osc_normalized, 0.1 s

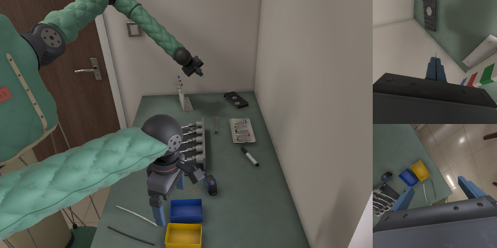R 764 -123 333, 0 0 -100, 0 -100 0, 110. L 490 877 219, 22 65 -72, -69 -42 -59, 1. Base. Camera 1007 -537 883, -34 76 -56, 93 37 -6

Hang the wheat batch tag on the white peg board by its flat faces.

[0.000, 0.000, 0.000, 0.000, 0.000, 0.000, -1.00, -0.109, -0.103, 0.014, 0.003, 0.074, 0.012, 0.99, 0.000, 0.000, 0.000]
